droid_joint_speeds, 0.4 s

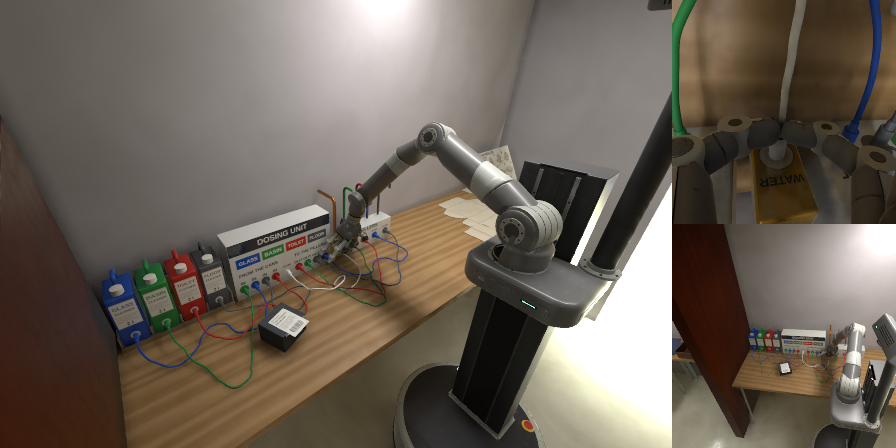R joints 101 62 23 85 -22 32 -91, 176 -653 51, 23 -14 -96, 97 8 22, 1, tips 0 -16 159, 30 107 170, 0 8 161, -30 106 170. Torso joints 861. Base. Camera 875 264 841, -51 -71 -48, -81 59 -1

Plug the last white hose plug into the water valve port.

[0.01, -0.05, -0.01, 0.13, 0.02, -0.10, 0.05, 1.00, 0.000, 0.005, -0.002, 0.000, -0.004, 0.004, 0.000, -0.007, -0.005, 0.000, -0.009, 0.006, 0.000, 0.000, 0.000, 0.000]
